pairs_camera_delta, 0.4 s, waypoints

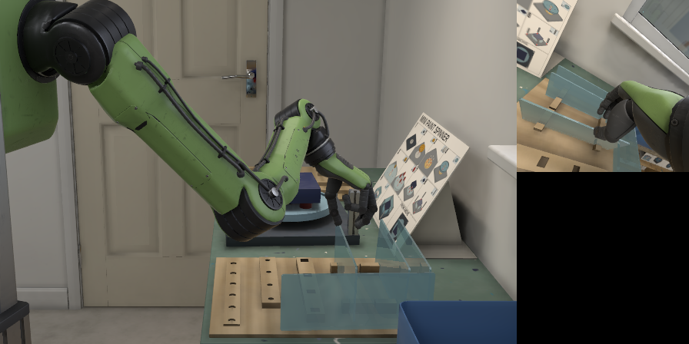R 176 93 1398, -1 96 26, 99 4 -11, 24, tips 15 27 124, 23 67 125, 6 66 126, -10 40 66. Base. Camera 627, 1 -96 -27

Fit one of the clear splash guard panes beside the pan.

position x=-1 y=-1 z=-3 rotation rx=+0.0 ry=+0.1 rz=-0.1 grip=+1 thumb thumb_x=+0 thumb_y=+0 thumb_z=+0 index index_x=+0 index_y=+0 index_z=+0 middle middle_x=+0 middle_y=+0 middle_z=+0 ring ring_x=+0 ring_y=+0 ring_z=+0 | base forward=+11 left=+0 turn_left=+0.9
